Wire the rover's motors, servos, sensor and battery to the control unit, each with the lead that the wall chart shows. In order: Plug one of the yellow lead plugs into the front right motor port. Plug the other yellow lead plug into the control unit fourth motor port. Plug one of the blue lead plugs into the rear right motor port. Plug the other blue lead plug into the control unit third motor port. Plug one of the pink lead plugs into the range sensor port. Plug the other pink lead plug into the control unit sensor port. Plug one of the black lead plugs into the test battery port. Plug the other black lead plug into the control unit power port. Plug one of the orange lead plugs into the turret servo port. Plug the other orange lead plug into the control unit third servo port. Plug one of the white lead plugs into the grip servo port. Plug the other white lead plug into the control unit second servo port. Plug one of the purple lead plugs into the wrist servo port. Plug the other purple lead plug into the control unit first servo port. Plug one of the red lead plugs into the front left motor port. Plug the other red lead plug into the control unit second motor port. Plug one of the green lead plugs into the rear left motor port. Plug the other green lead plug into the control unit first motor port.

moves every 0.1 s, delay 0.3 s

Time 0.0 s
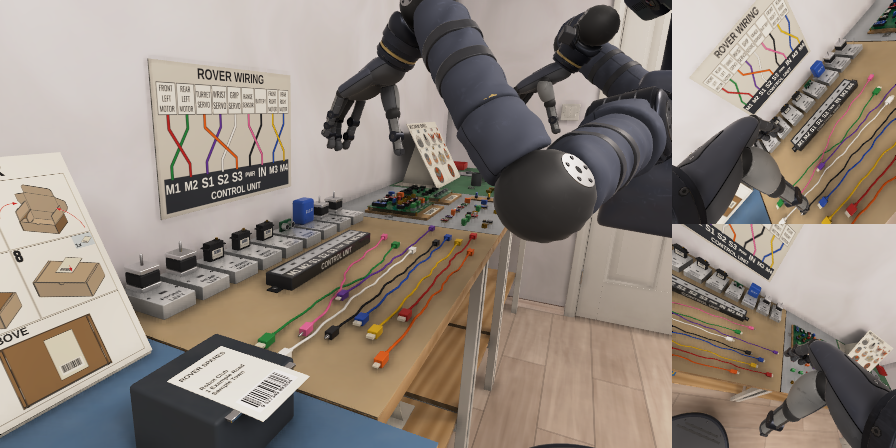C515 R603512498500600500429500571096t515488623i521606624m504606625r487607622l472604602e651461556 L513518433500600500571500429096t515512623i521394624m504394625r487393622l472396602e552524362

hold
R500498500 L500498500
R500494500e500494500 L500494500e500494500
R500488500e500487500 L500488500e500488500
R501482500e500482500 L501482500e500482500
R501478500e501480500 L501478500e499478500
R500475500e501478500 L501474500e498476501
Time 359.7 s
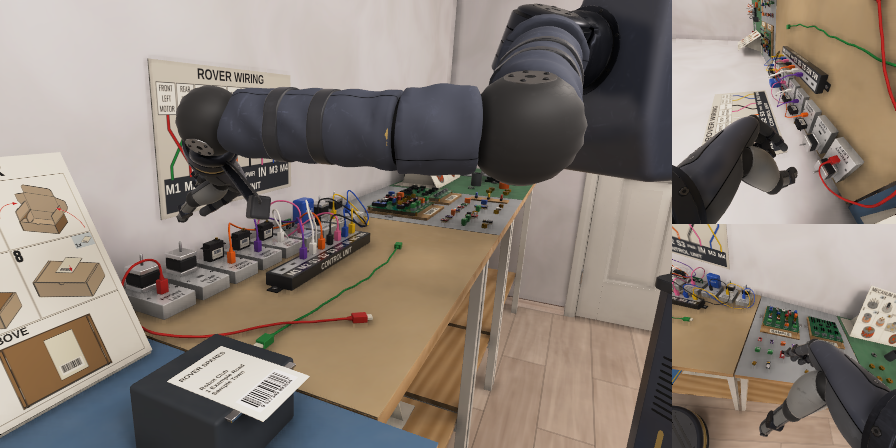C515 R646529560476594475428500569096t515488623i521606624m504606625r487607622l472604602e742481511 L448540413433565536452500412016t515475624i515431626m507456574r490460566l479461559e539504347

R500478500e500477500 L500478500e500477500
R500478500e500477500 L500479500e500478500
R500482500e500479500 L500482500e500480500
R500488500e500483500 L500488500e500485501
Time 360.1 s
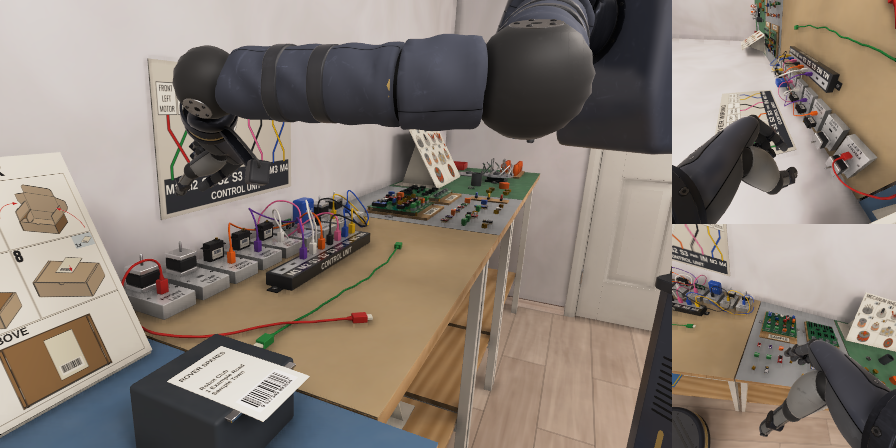C515 R646519560476594476428500569096t515488623i521606624m504606625r487607622l472604602e742471511 L448530413433565536452500412016t515475624i515431626m507456574r490460566l479461559e539494347

hold
hold
hold
hold
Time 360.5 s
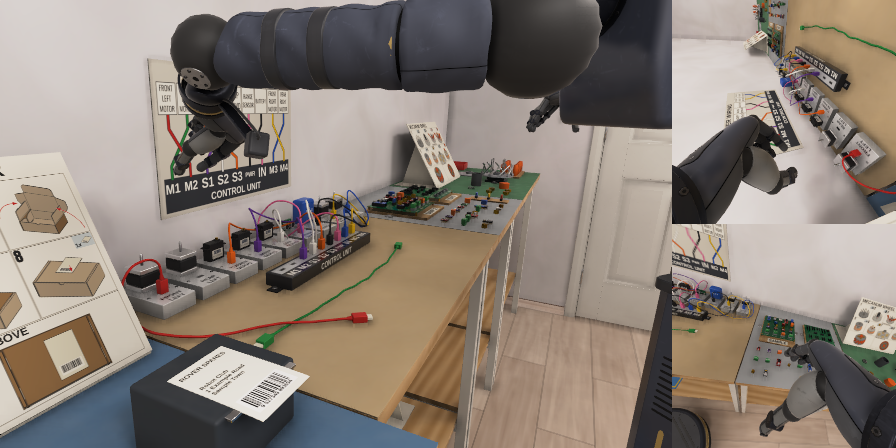C515 R646514560476594476428500569096t515488623i521606624m504606625r487607622l472604602e742464511 L448525413434565536452500412016t515475624i515431626m507456574r490460566l479461559e539488348

hold
L509504500499497496500
L518511500497495491500
L527517500495492487500
L534521501494490484500
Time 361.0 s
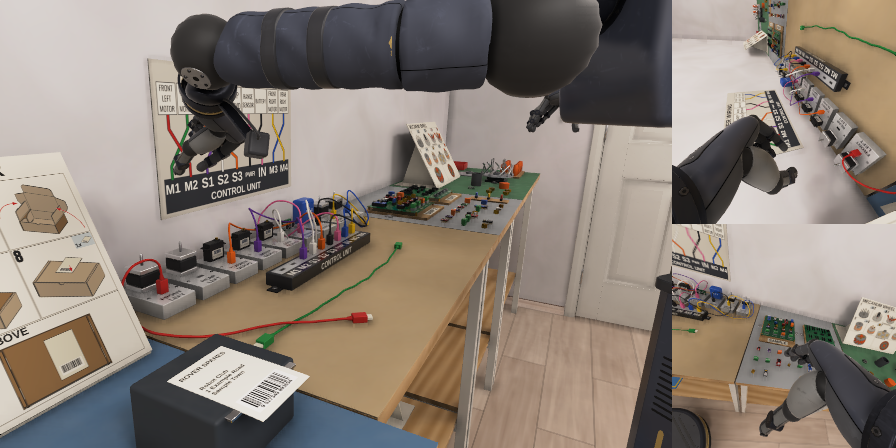C515 R646514560476594476428500569096t515488623i521606624m504606625r487607622l472604602e742464511 L448525413434566536453500412016t515475624i515431626m507456574r490460566l479461559e539488347

L541525501493488480500
L546529501493487477500
L548530501494486475500e498461495
L549530501495486474500e491459499
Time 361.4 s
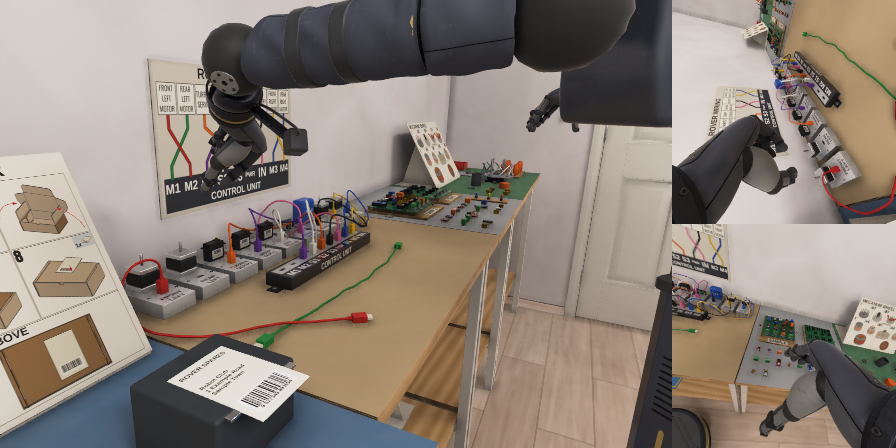C515 R646514560476594476428500569096t515488623i521606624m504606625r487607622l472604602e742464511 L458532413443578524462501407016t515475624i515431626m507456574r490460566l479461559e543482344

L550530500496486473500
L549530500497485473500
L547531499498485474500
L543533499499487477500
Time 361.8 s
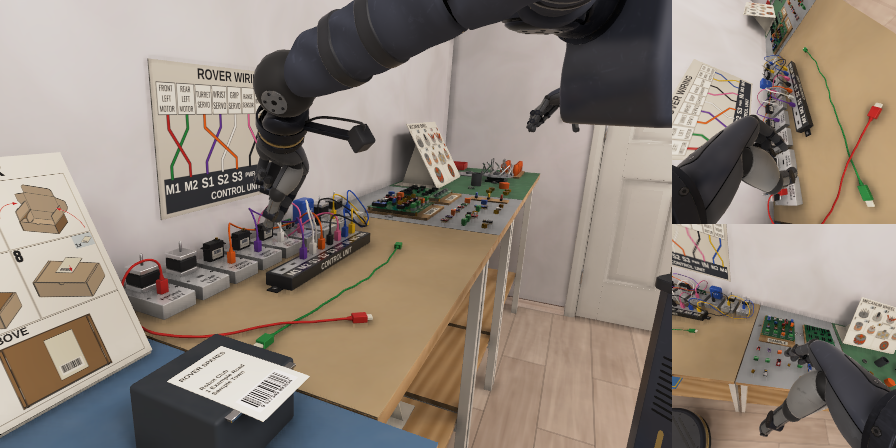C515 R646514560476594476428500569096t515488623i521606624m504606625r487607622l472604602e742464511 L483547412476597506485502401016t515475624i515431626m507456574r490460566l479461559e542464342

L532535499499491483500
L520535500500494489500
L509531500500497495500
L503524500
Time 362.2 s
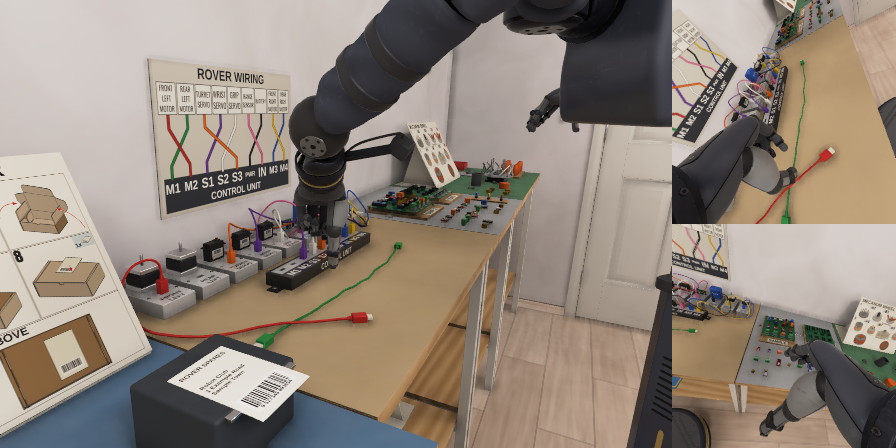C515 R646514560476594476428500569096t515488623i521606624m504606625r487607622l472604602e742464511 L501559412507600502504501400016t515475624i515431626m507456574r490460566l479461559e540464343

L500513500
hold
hold
hold
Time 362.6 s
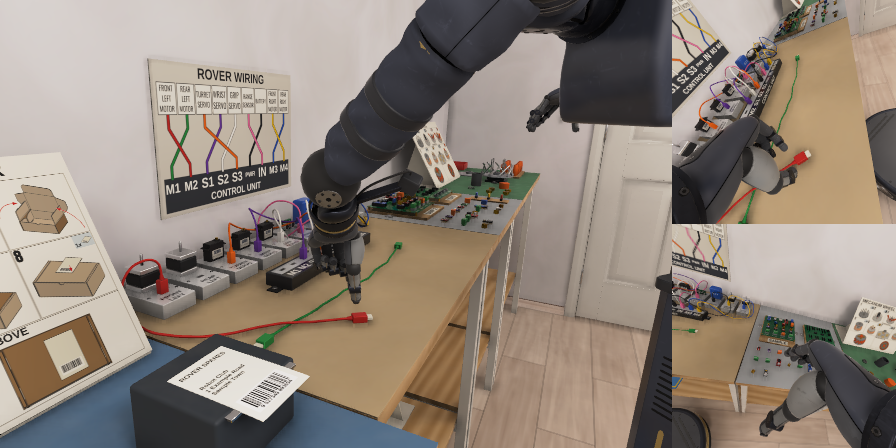C515 R646514560476594476428500569096t515488623i521606624m504606625r487607622l472604602e742464511 L507572412517598502510500401016t515475624i515431626m507456574r490460566l479461559e538471344

L499503500501499491500
L498506501502498483500
L497507503503497479500
L497507504503497479500
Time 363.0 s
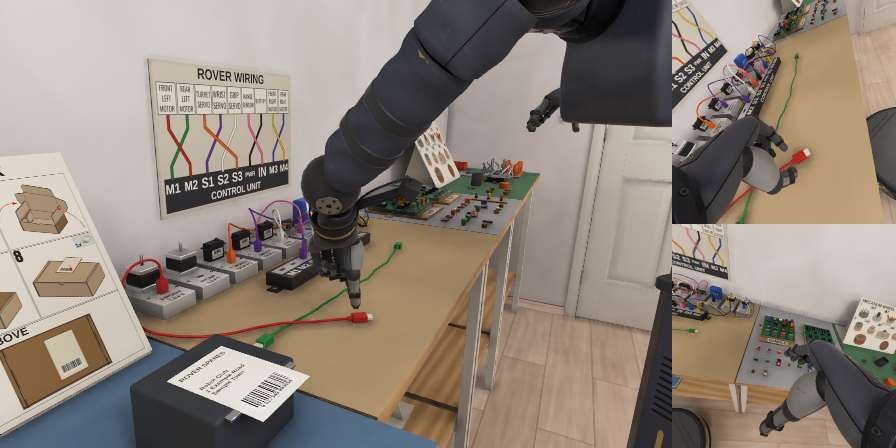C515 R646514560476594476428500569096t515488623i521606624m504606625r487607622l472604602e742464511 L507573412521598502511500401016t515475624i515431626m507456574r490460566l479461559e536473345

L497508503503497479500e502544511
L498510503503496478500e519566513
L500514502503496479500e520567520
L501517501502498485500e511552523
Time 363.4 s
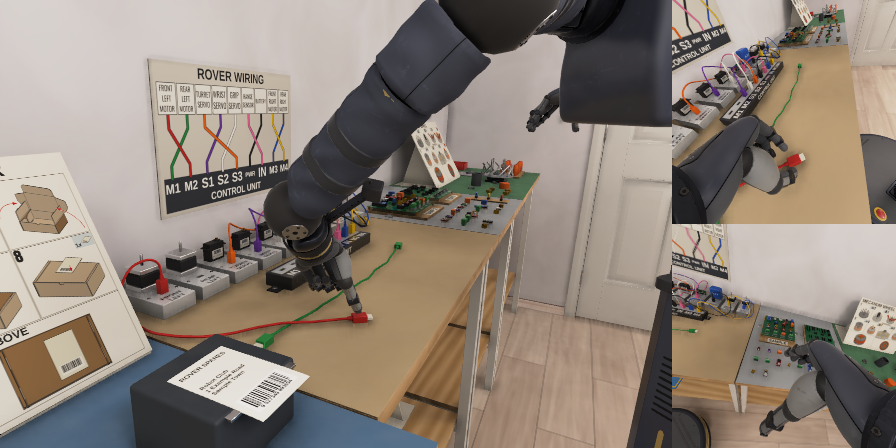C515 R646514560476594476428500569096t515488623i521606624m504606625r487607622l472604602e742464511 L507576413550586508515501401016t515475624i515431626m507456574r490460566l479461559e532485350

L501516501501500491500e506535519
L500509501500500496500e503517511
Le500504503
L501500500500500500500
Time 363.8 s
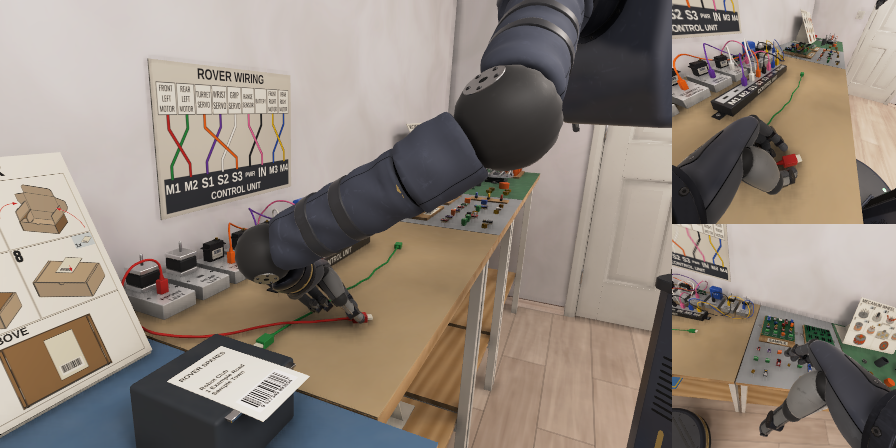C515 R646514560476594476428500569096t515488623i521606624m504606625r487607622l472604602e742464511 L508582414568572513519500402016t515475624i515431626m507456574r490460566l479461559e538508358

hold
hold
hold
Lt500496501i500506500
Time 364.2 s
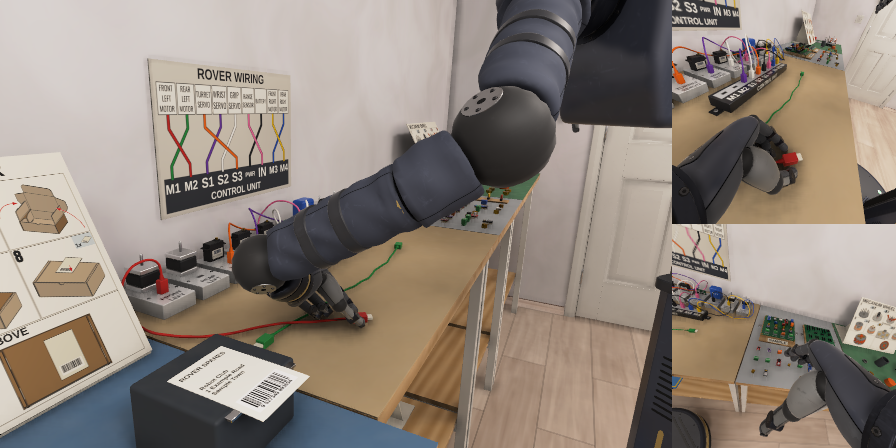C515 R646514560476594476428500569096t515488623i521606624m504606625r487607622l472604602e742464511 L508583414569571513519500402016t515475624i515431626m507456574r490460566l479461559e538509359

hold
R500500500 L500501500t500495500i501507500
Lt500494500i501507500
Lt499494500i501507500
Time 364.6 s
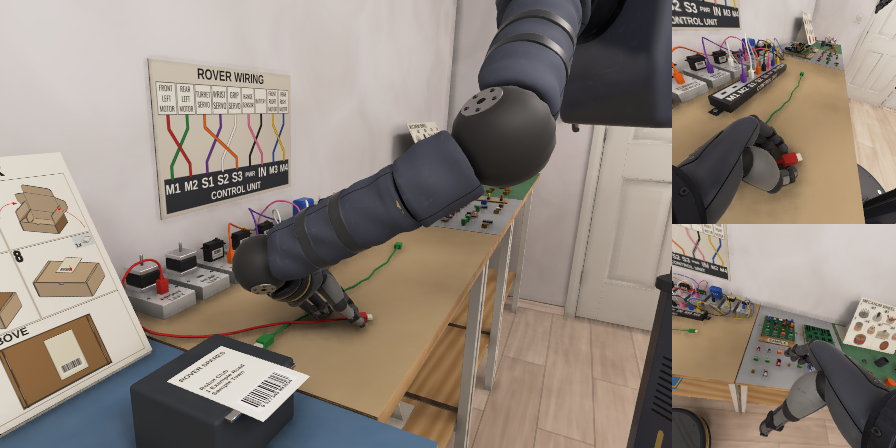C515 R646514560476594476428500569096t515488623i521606624m504606625r487607622l472604602e742464511 L508583414569571513519500402013t515473625i515434626m507456574r490460566l479461559e538509359

Lt499494500i501507500
Lt499494498i501506498
Lt499489496i501511496m500500497r500500497l500500498
Lt500484494i502515493
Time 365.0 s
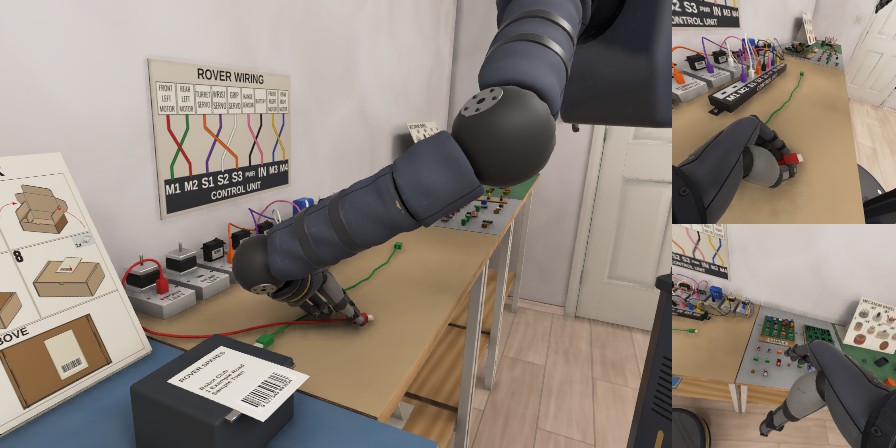C515 R646514560476594476428500569096t515488623i521606624m504606625r487607622l472604602e742464511 L508583414569571513519500402005t516469626i516441627m507456574r490460566l479461559e538509359

Lt500485495i502513495m500500497r500500497l501500497
Lt500487496i502512496m500500497r500500497
Lt500490497i502510497m500500497r500500497l501499498
Lt500488496i502512496m500500497r500500497l500500498
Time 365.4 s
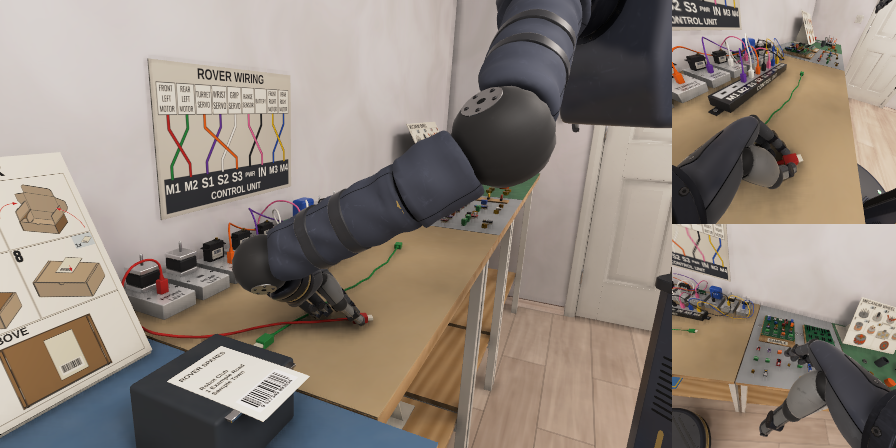C515 R646514560476594476428500569096t515488623i521606624m504606625r487607622l472604602e742464511 L508583414569571513519500402004t516468625i516442626m507456571r490460563l479461557e538509359

Lt500489497i502511496m500500497r500500497l500500498
Lt499493498i501507497m500500497l500500498
L500500500i501507498m500500497r500499498l500499498
L500497499
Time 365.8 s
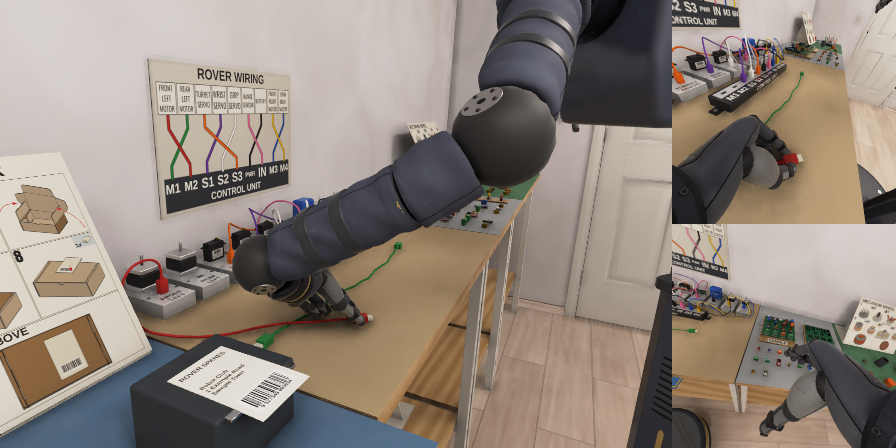C515 R646514560476594476428500569096t515488623i521606624m504606625r487607622l472604602e742464511 L508583414569571513519500402004t516468624i516442626m507456568r490460560l479460555e538509359

L500492499r500498499
L500485500t501493498
L500477501
L500477500
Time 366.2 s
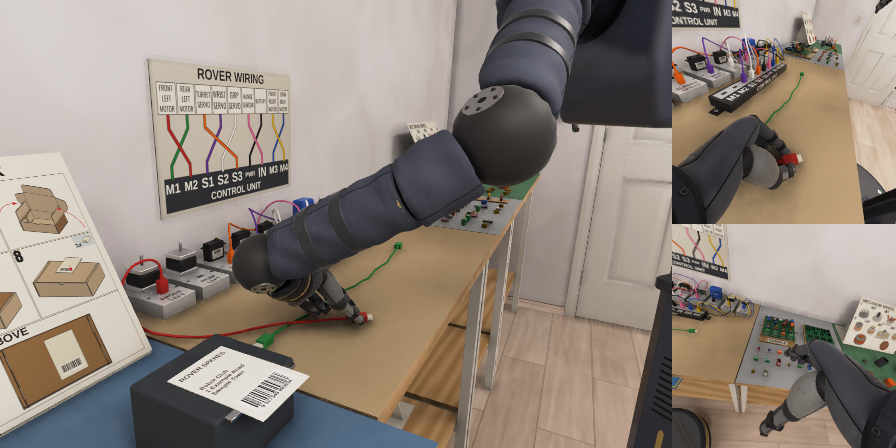C515 R646514560476594476428500569096t515488623i521606624m504606625r487607622l472604602e742464511 L508581414569571513519500402004t515468624i516441626m507456565r490459558l479459552e539508358

L500486500
L500496500
hold
hold
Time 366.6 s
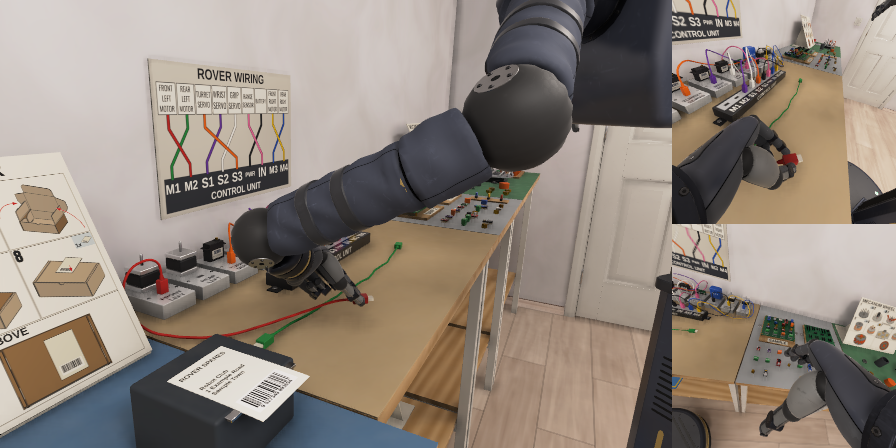C515 R646514560476594476428500569096t515488623i521606624m504606625r487607622l472604602e742464511 L508573414569572513519500402004t516468624i516441626m507456565r490458557l479459552e540504355

Lm500500501
L500499500
L500490500
L500478500
L497466507500503507500e500477487
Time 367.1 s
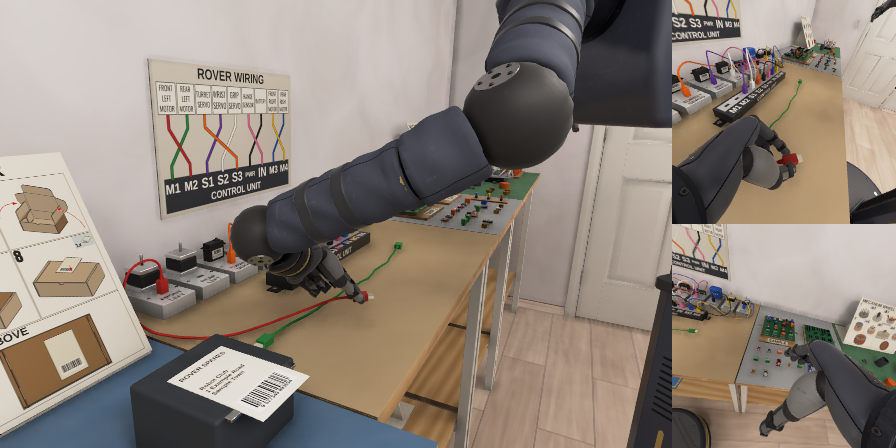C515 R646514560476594476428500569096t515488623i521606624m504606625r487607622l472604602e742464511 L508573414569571513519500402004t516468624i516441626m507456565r490458557l479459552e540504355

L493458516500506515500e492461484
L489455525499509523500e487454486
L487457532499512528500i501508497e488463492
L486462535500513531500
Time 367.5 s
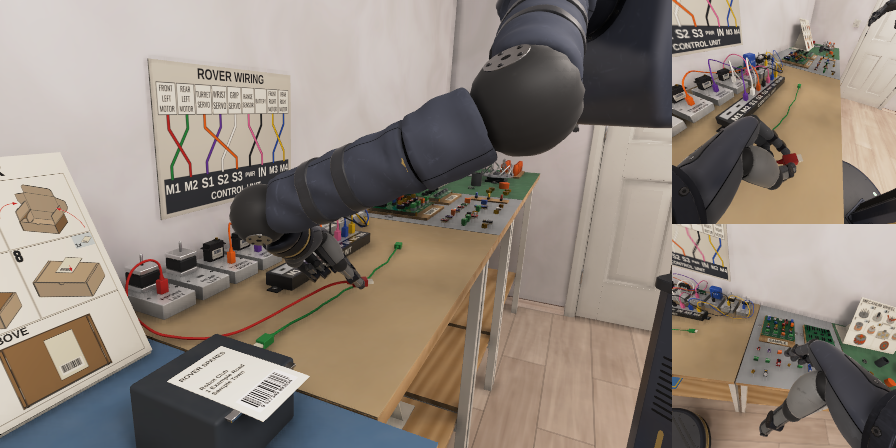C515 R646514560476594476428500569096t515488623i521606624m504606625r487607622l472604602e742464511 L507565415566574512517501402004t516468624i516441626m507456566r490458557l479459552e540499352

L486467535502513532500t501492498
L486474534503512533500t501491497i501509497m500500499
L485481534505512533500t502489497i502511497m500500498r499499499l500499499e495500502
L485490533507512532500t501488497i502512496e496507504
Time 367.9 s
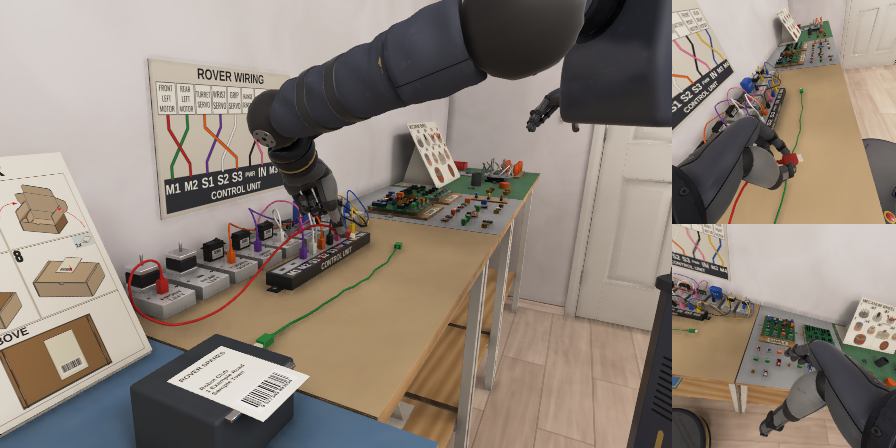C515 R646514560476594475428500569096t515488623i521606624m504606625r487607622l472604602e742464511 L500546429528596502498503400005t516468624i516442626m507456566r490458557l479459552e534483348

L485497533509512531500t501487496i502514495m500499498e498513505
L485506532511512531500t501485495i502515494e497509505
L485513531512512531500r500500499e493503505
L485526529512512529500e491510509
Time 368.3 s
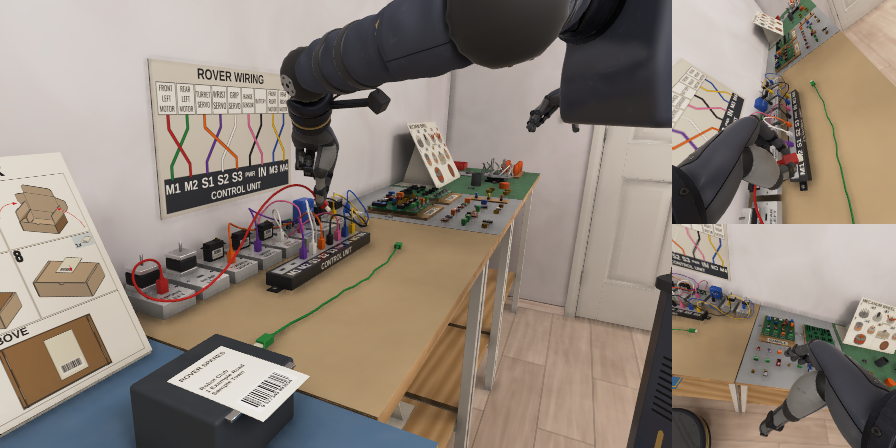C515 R646514560476594476428500569096t515488623i521606624m504606625r487607622l472604602e742464511 L492540442487599507480505402004t517468624i516442626m507456564r490457557l478458552e532483349

L486539527511511527500e488518514
L489540518508507519500e468488518
L495532507504503508500e443449529
L499527500501501502500e438439542
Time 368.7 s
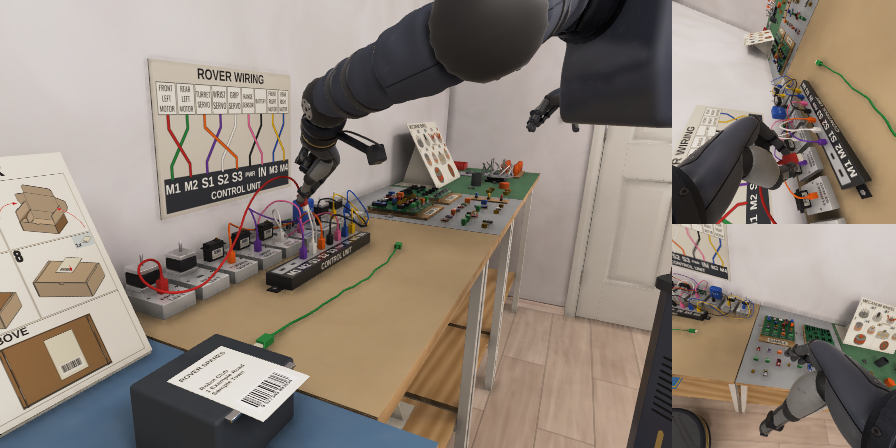C515 R646514560476594476428500569096t515488623i521606624m504606625r487607622l472604602e742464511 L484547458446579531458507410004t517468624i516442625m507455563r490457556l478458551e528489354

L501526500e449458548
L499525500500499501500e463479545
L499525500e471492543
L499520500e481497533
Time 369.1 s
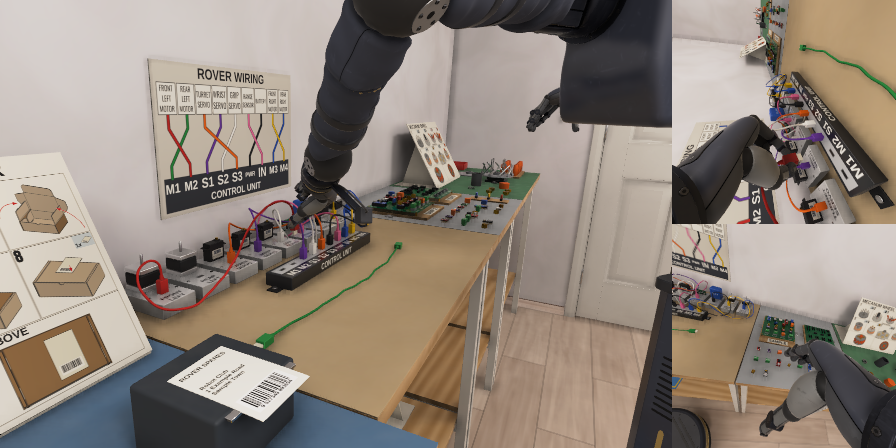C515 R646514560476594476428500569096t515488623i521606624m504606625r487607622l472604602e742464511 L482560461439570538453506412004t517468624i516442625m507455563r490457556l478458551e505469369

L500512500
Lt500487496i502514495
L500501499t500491498i502509497l500500499
Lt499494499i501507498l501500500
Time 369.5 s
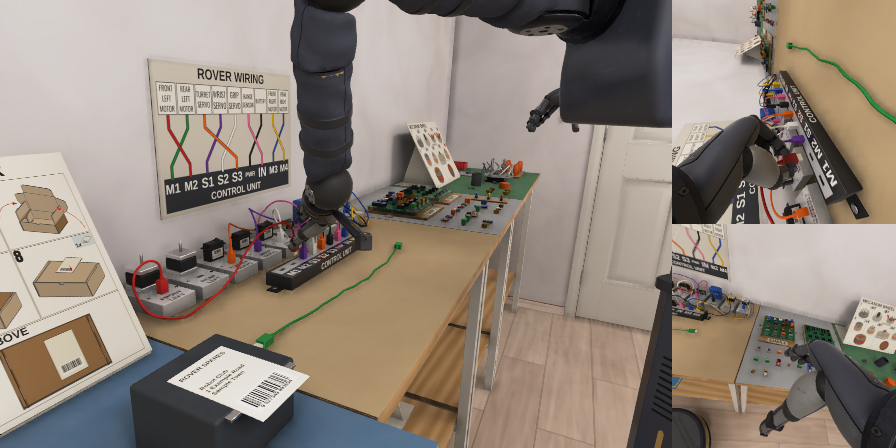C515 R646514560476594476428500569096t515488623i521606624m504606625r487607622l472604602e742464511 L481569462438569538453506412004t517468624i516442625m507455563r490457556l478458551e496467383

Lt500493498m500501501r500500501
L500500500i501506498m500501502l501501501
hold
hold
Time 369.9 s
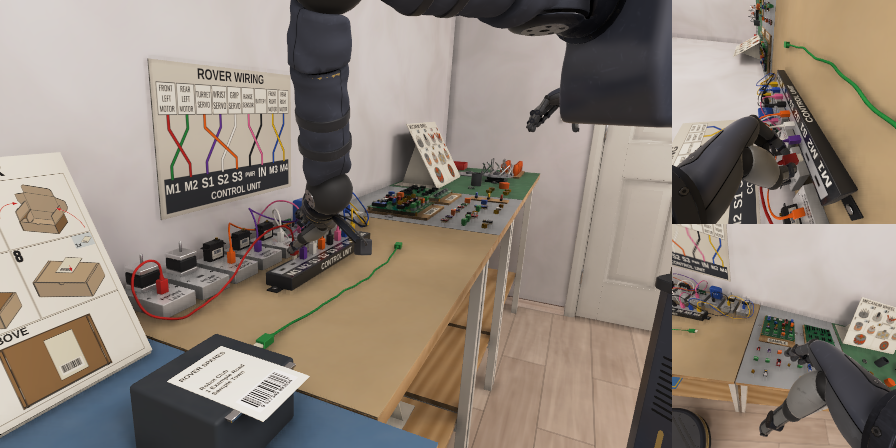C515 R646514560476594476428500569096t515488623i521606624m504606625r487607622l472604602e742464511 L481569462438569537453506412005t516469625i516442626m507455563r490457556l478458551e496467384

L500503500499500502500
L500507501499500503500
L500507501499500503500
L500505500
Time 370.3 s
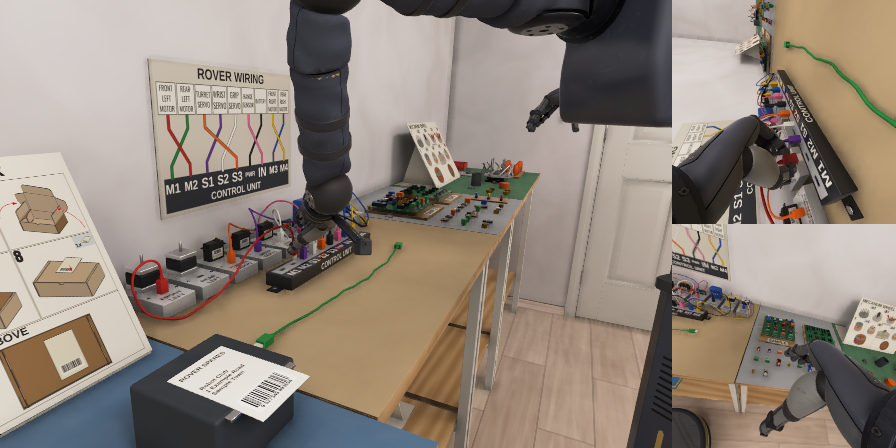C515 R646514560476594476428500569096t515488623i521606624m504606625r487607622l472604602e742464511 L481570462438569537453506412005t516468624i516441626m507456565r490458557l479459552e496467385

L500504499500500500500
L500504499501500499500
L500503499502500499500
L499503499502500499500i501509497r500500501l500500501
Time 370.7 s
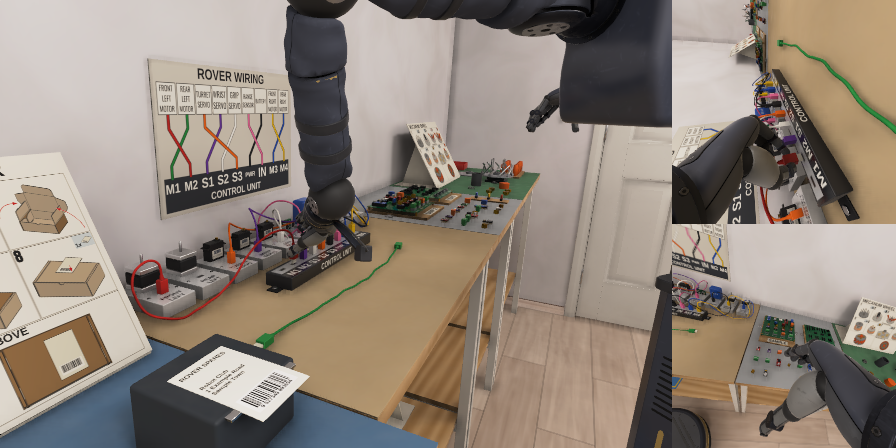C515 R646514560476594475428500569096t515488623i521606624m504606625r487607622l472604602e742464511 L481572462436567537453503412005t516468624i516441626m507456565r490458557l479459552e494467389

Li501508498
Lt501492498i501509497
Lt502490498i502511497m500500499r500500499l500499499
Lt502489497i502512496
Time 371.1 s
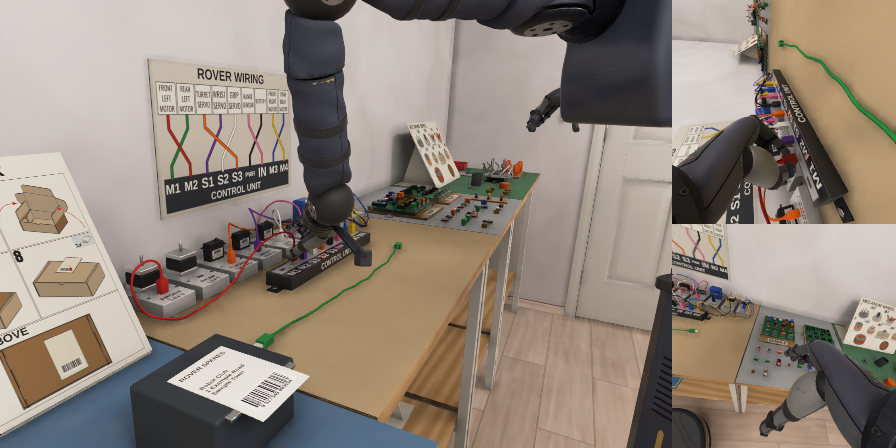C515 R646514560476594476428500569096t515488623i521606624m504606625r487607622l472604602e742464511 L481573462437567538453506412004t516468624i516441626m507456565r490458557l479459552e493468390

Lt502487496i502513495m500499499r500499498
Lt502486496i502515495m500499499l500500499
Lt502482494i503518493
L500503499t504471488i506529486m500501500r500500501l501500500
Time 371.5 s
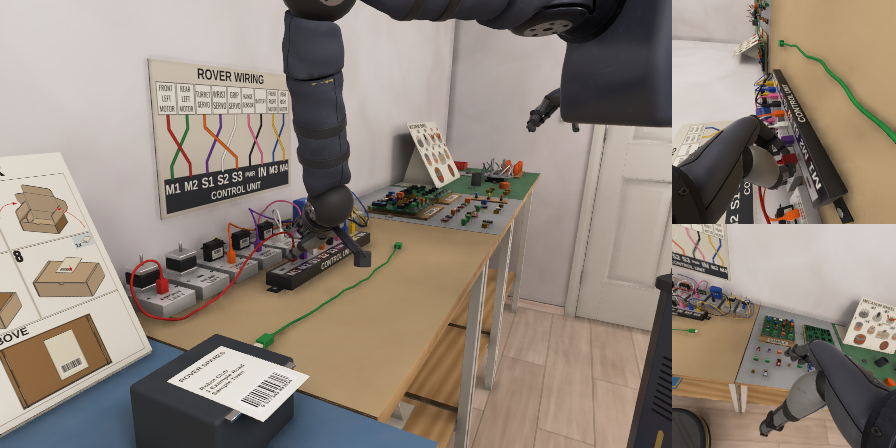C515 R646514560476594476428500569096t515488623i521606624m504606625r487607622l472604602e742464511 L481573462437567538453506412004t516468624i516442626m507455564r490458557l478458552e493468391

L499505499500499499500t505465484i507534481
L499506499501498499500i508535480r499500500
L498507498501498499500t505466484m500500499r500500499
L497508498t506466484r500500499
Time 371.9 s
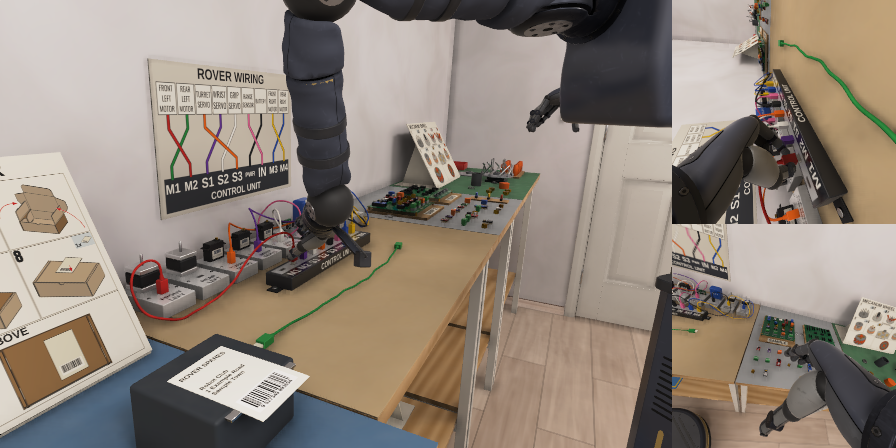C515 R646514560476594476428500569096t515488623i521606624m504606625r487607622l472604602e742464511 L481573462437567539453506412003t516467624i516442626m507455563r490457557l478458551e493468391

L497508498500498499500e500505505
L497509498500498499500
L497510497500498499500
L496509498500499499500
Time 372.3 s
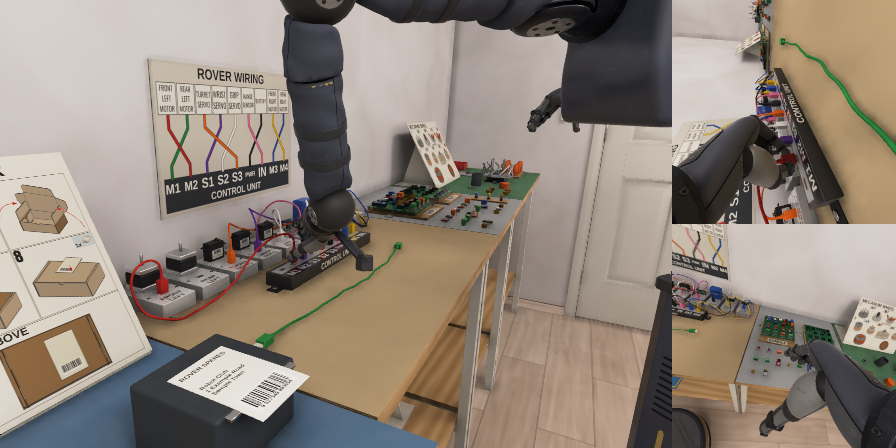C515 R646514560476594476428500569096t515488623i521606624m504606625r487607622l472604602e742464511 L481574462436567539455509411002t514466624i516442626m507455563r490457556l479458551e492469393

L496507498
Lt509467484
hold
hold
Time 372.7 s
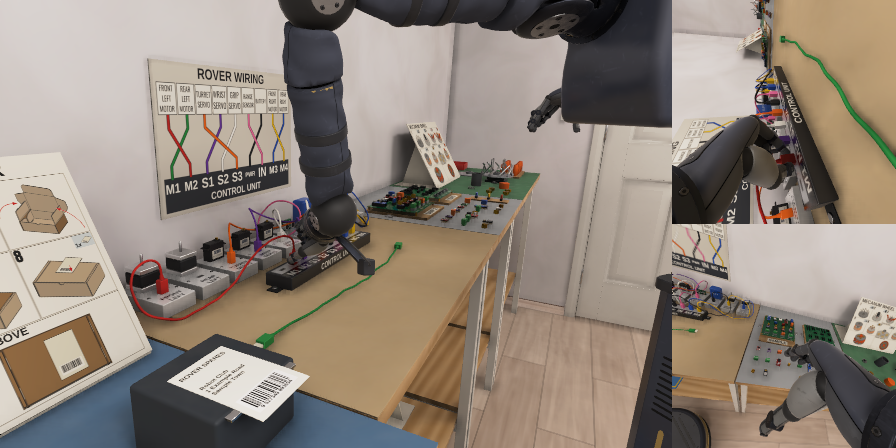C515 R646514560476594476428500569096t515488623i521606624m504606625r487607622l472604602e742464511 L481576462436566539457510410002t513466624i516442626m507455563r490457556l479458551e492470395

L496507497501499498500
L496509496504499497500
L496510496501499498500e500506504
L496510497494499501500t507467484e501503498
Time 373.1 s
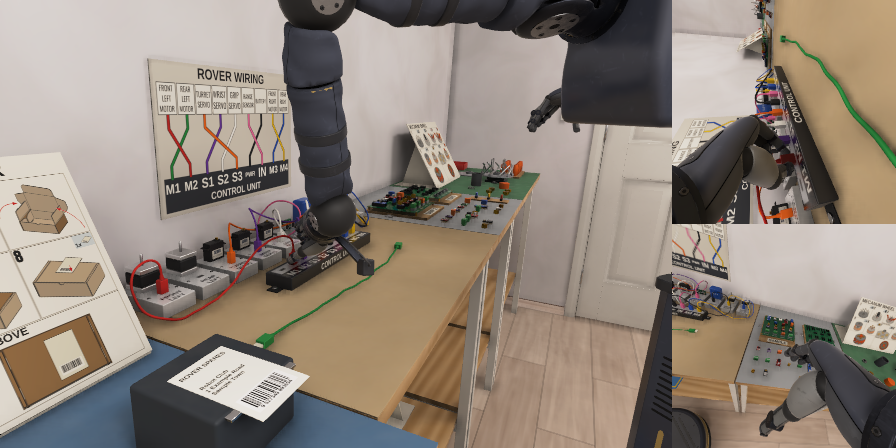C515 R647514560476594476428500569096t515488623i521606624m504606625r487607622l472604602e742464511 L481576462436566539457511410002t513465624i516442626m507455563r490457556l479458551e492470395

Le501502498
L496508497499499499500
L496508497502499498500
hold
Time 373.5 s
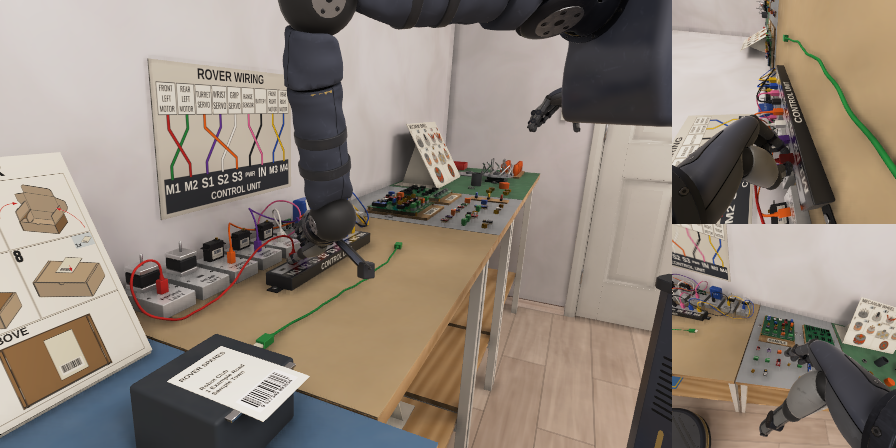C515 R647514560476594476428500569096t515488623i521606624m504606625r487607622l472604602e742464511 L481576461436566539458512410001t511464623i516440626m507455563r490457556l479458551e492471395

hold
hold
hold
Le502503497
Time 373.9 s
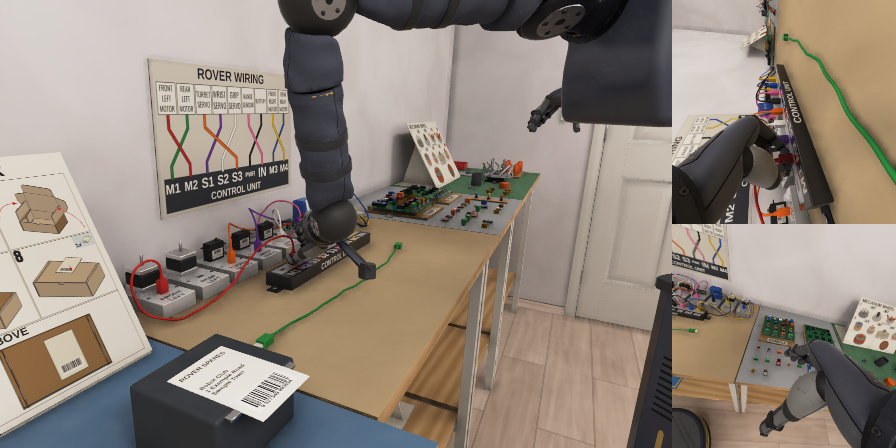C515 R647514560476594476428500569096t515488623i521606624m504606625r487607622l472604602e742464511 L481577461436566540459514410001t510464623i516440626m507455563r490457556l479458551e492472395

hold
Le502503496
hold
Le502504497
hold
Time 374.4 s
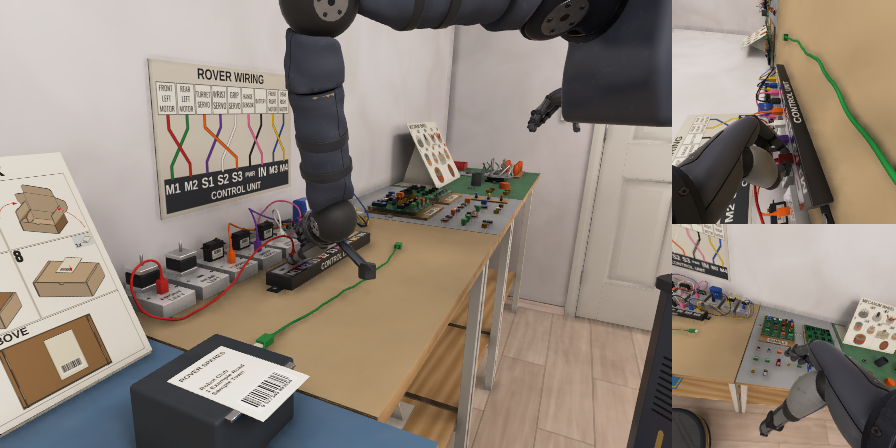C515 R647514560476594476428500569096t515488623i521606624m504606625r487607622l472604602e742464511 L481577461436566540459514410001t510464623i516440626m507455563r490457556l479458551e493473393

hold
Le502504497
hold
Le502503496
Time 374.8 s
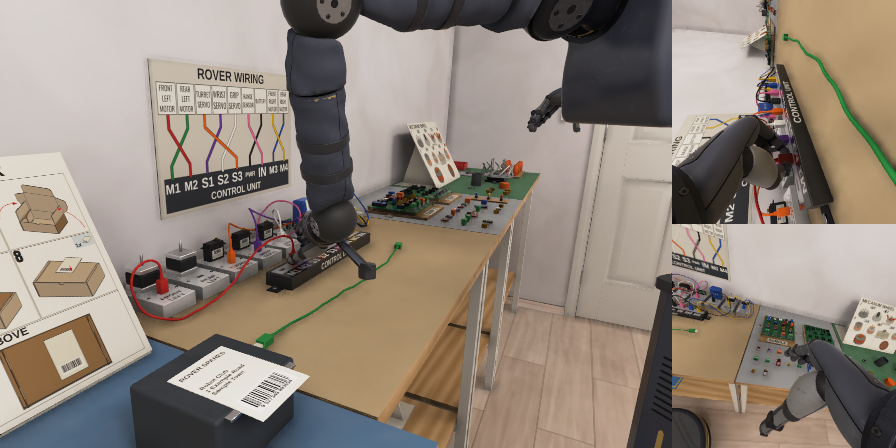C515 R647514560476594476428500569096t515488623i521606624m504606625r487607622l472604602e742464511 L481577461436566539459514410001t510464623i516440626m507455563r490457556l479458551e493473392

hold
Le502503496
hold
Le502503496
